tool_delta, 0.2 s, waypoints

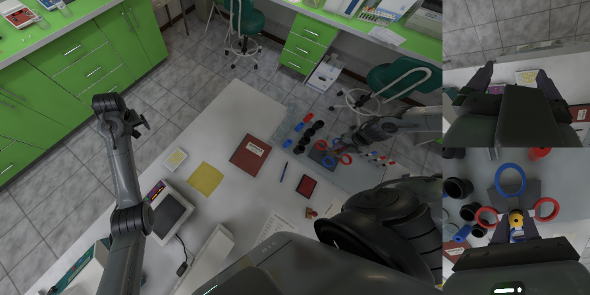R 582 690 256, 1 100 0, 81 -1 -59, 29. L -379 585 305, -16 99 7, 84 10 53, 94. Camera 813, 0 93 36, 100 0 0

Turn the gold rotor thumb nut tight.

R499501500500500555492 L500500500
